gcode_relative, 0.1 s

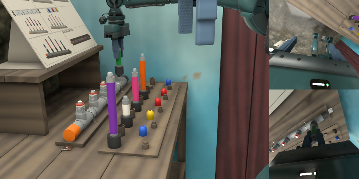R 501 -549 150, 0 0 -100, -55 -84 0, 19. L 367 225 321, 0 0 -100, 0 -100 0, 110. Base. Camera 453 629 365, -1 -96 -29, -100 2 -4

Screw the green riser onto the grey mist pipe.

T1 G91 G1 X0.0 Y0.0 Z0.0 A0.0 B0.0 C-11.2 S0.4
